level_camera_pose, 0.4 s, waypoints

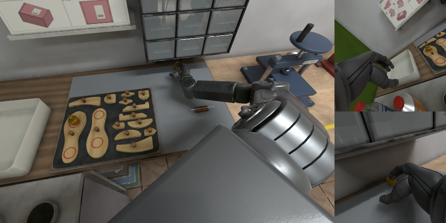R 40 547 634, -63 49 61, 58 -22 78, 54, tips 12 6 105, 20 72 105, 5 72 106, -8 34 56, -18 33 50. L -483 318 -23, -14 94 31, 40 34 -85, 30, tips 13 -18 105, 20 -61 106, 6 -61 106, -8 -34 55, -18 -33 50. Base. Head -40 56. Camera 600, 0 83 56, 100 0 0
R510637409437549561558478578054t500500500i500500500m500500500r500500500l500500500 L379579244486594531540534415030t500500500i500500500m500500500r500500500l500500500 B500500500 E500500

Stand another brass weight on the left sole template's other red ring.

R521641417441549564562478575054 Li500499500 E501500
